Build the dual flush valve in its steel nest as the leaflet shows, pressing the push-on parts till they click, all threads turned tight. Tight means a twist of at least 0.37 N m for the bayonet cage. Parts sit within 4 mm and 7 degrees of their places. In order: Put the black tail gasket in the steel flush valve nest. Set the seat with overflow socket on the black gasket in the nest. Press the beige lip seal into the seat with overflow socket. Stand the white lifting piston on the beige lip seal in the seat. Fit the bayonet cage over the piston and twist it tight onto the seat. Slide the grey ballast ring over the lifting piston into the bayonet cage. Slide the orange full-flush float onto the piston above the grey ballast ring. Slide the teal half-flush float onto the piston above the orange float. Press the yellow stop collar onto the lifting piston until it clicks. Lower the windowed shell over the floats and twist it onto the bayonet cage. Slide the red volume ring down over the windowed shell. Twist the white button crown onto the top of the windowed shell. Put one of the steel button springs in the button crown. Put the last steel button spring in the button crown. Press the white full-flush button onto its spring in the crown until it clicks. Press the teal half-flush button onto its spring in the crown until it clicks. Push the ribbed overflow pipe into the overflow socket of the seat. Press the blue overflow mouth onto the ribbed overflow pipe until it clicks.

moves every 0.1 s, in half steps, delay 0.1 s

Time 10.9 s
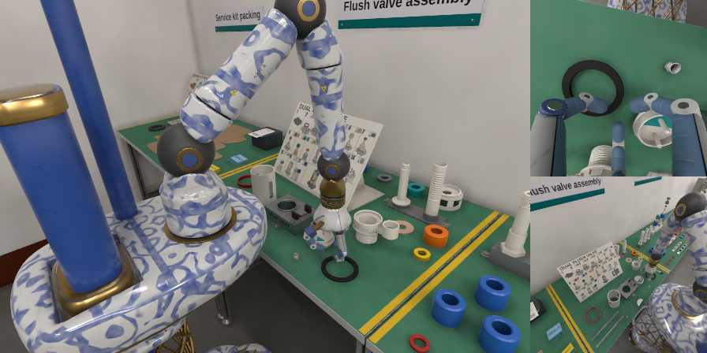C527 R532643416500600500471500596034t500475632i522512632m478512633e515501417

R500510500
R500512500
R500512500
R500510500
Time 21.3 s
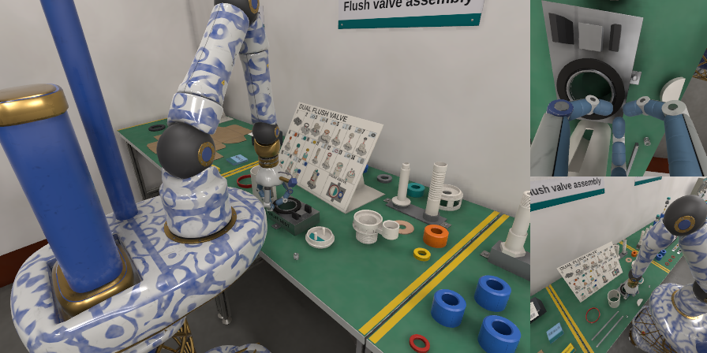C527 R495635466502600503404503474018t500482632i514508632m486509632e484495446

R500494500
hold
Ri501500501
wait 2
R501484498t500494501i505503500m495503501
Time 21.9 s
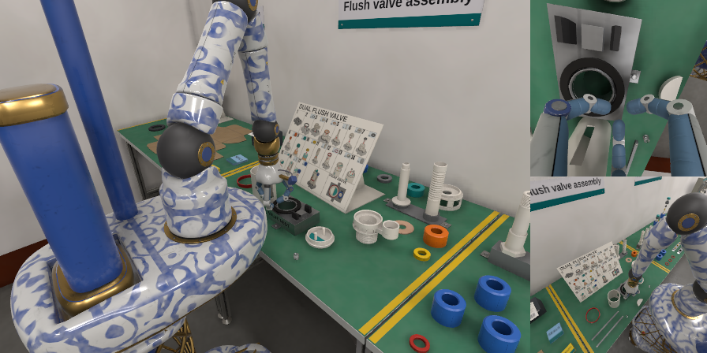C527 R495634466502600503404503474025t500480632i518510633m482511632e484494445

R503466495500502500500t500488501i510506500m490505501
R513446482502512501500t500486505i514508506m486508507
R526436468502526501500t500485511i516509513m484509513e482456434
R544440454499544502500t500482512i516509512m484509512
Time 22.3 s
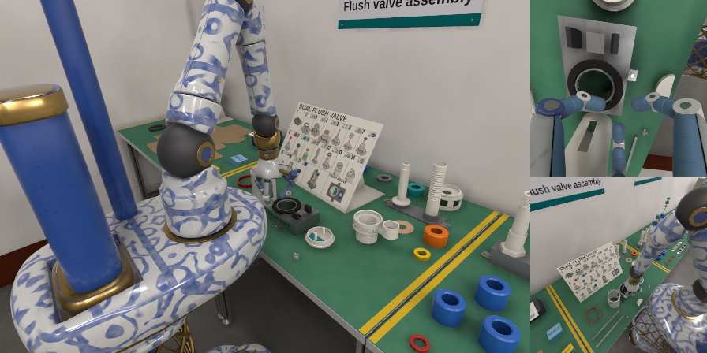C527 R496627465502600503403503477045t500469634i526515634m474515634e482489438

R559452446498558504500t500481509i516509508m484509508
R569464448498564504500t500485504i512507503m488507503
R569474453499566502500
R565484460497566501500
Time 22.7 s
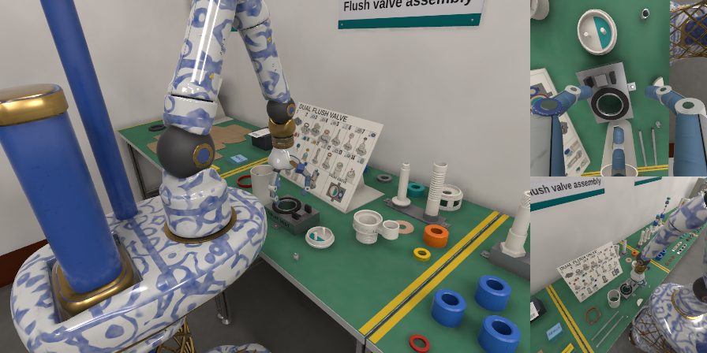C527 R508616454501600503401501516088t500448647i545526647m455526647e481482426

R567488465497566501500
R568490468497566501500
R569492471499564502500
R570494473500564500500
